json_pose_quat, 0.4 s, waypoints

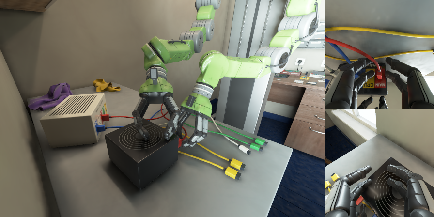R 711 80 117, 49 52 -70, 73 -69 0, 36, tips 18 -26 146, 18 26 147, -18 26 146, -18 -27 146. L 609 85 43, 54 0 -84, 2 100 2, 24, tips 18 20 147, 18 -20 147, -18 -20 147, -18 20 146. Base. Camera 913 319 325, -62 -66 -41, -72 69 -2
{"right": {"position": [0.711, 0.080, 0.117], "rotation": [0.155, -0.845, -0.365, -0.358], "gripper": 0.036, "thumb": [0.018, -0.026, 0.146], "index": [0.018, 0.026, 0.147], "middle": [-0.018, 0.026, 0.146], "ring": [-0.018, -0.027, 0.146]}, "left": {"position": [0.609, 0.085, 0.043], "rotation": [0.281, 0.010, 0.960, 0.005], "gripper": 0.024, "thumb": [0.018, 0.020, 0.147], "index": [0.018, -0.020, 0.147], "middle": [-0.018, -0.020, 0.147], "ring": [-0.018, 0.020, 0.146]}, "base": [0.000, 0.000, 0.000]}

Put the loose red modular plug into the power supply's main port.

{"right": {"position": [0.709, 0.080, 0.100], "rotation": [0.149, -0.847, -0.367, -0.354], "middle": [-0.018, 0.029, 0.147], "ring": [-0.018, -0.029, 0.148]}, "left": {"position": [0.592, 0.083, 0.054], "rotation": [0.261, -0.015, 0.965, 0.005], "middle": [-0.018, -0.020, 0.146], "ring": [-0.018, 0.021, 0.146]}}
